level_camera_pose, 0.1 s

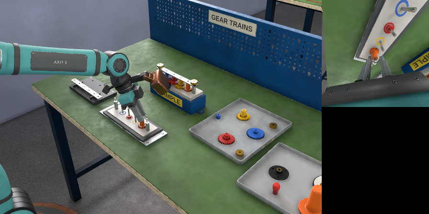R -106 763 1067, 35 94 -4, 14 0 99, 25. Camera 834, -3 56 83, 100 5 0
R473691517535594496514500599025

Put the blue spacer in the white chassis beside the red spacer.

R478684518533594495516500599025
